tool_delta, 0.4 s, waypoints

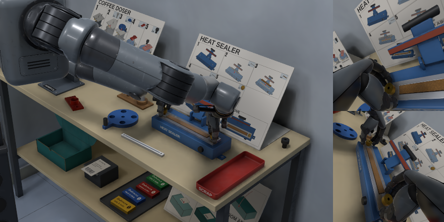R 177 929 1463, 0 100 -1, 1 1 100, 36, tips 17 20 123, 26 74 125, 6 72 124, -13 40 63. L 9 925 1624, 2 100 0, -31 1 -95, 36, tips 17 -20 124, 26 -72 125, 6 -72 125, -13 -40 63. Base. Camera 1001, 1 50 87, 100 -2 0

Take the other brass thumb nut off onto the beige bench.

R499500499499500546499t500501500i500499500m500500501r500500503 L500500500499500547501t500500500i500500500r500500502 B500500500
